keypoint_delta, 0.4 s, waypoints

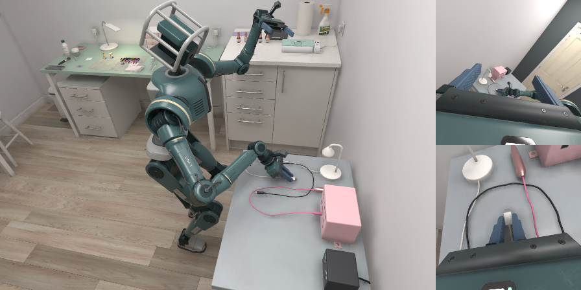R 252 946 861, 69 70 -16, -22 -1 -97, 16. L 252 475 1313, 32 7 -95, -89 -32 -32, 110. Base. Camera 962, -4 65 76, 100 7 0

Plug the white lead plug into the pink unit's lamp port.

R504452476495500482502500513 L500500500 B500500500
